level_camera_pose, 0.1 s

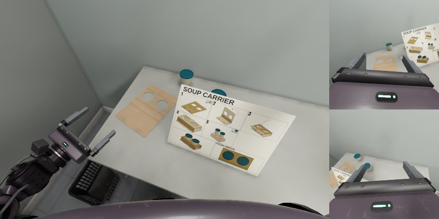R 497 220 275, -2 50 87, 100 2 1, 110. L -218 412 255, 56 7 82, 78 28 -56, 110. Base. Camera 1510, 0 80 60, 100 1 0
R624555319498550587600502501110 L445603314556507582578528444110 B500500500

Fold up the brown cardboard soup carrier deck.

R623554318498550587600502501110 L445603313556507582578528444110 B498535473
